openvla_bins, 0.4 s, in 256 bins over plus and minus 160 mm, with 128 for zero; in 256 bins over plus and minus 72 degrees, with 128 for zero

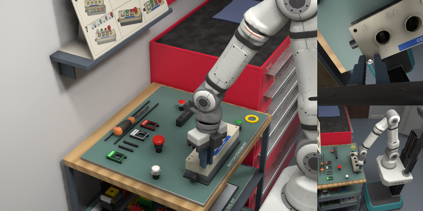R 137 161 1422, 2 84 54, 78 -36 52, 14. Base. Camera 1799, -3 -84 -54

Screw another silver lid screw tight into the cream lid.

128 128 128 128 118 122 0 128 128 128
